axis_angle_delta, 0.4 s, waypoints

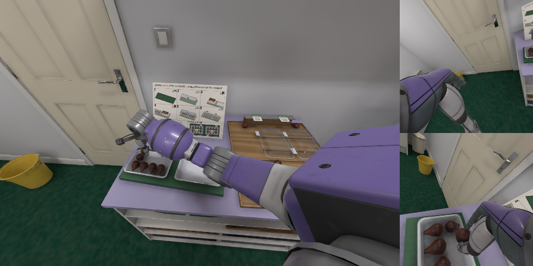R 621 -73 880, -8 -1 -100, 100 2 -8, 19, tips 15 22 124, 15 69 125, 7 45 63, -10 43 56. L 349 471 1180, 0 0 -100, -100 0 0, 96, tips 15 12 123, 21 -106 124, 4 -106 125, -13 -107 122. Base. Head -34 42. Camera 139 -47 1360, 61 -42 -68, -56 -83 0

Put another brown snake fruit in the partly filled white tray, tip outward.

right position: 0.1 0.0 -1.1; rotation: -0.37 -0.73 0.57 0.8; gripper: 0.4; thumb: 0.0 1.1 -0.2; index: 0.2 -1.0 -0.2; middle: 0.0 0.0 0.0; ring: 0.0 0.0 0.0
left position: 0.0 0.0 0.0; rotation: -0.92 -0.38 -0.12 0.1
head: 0.1 0.0
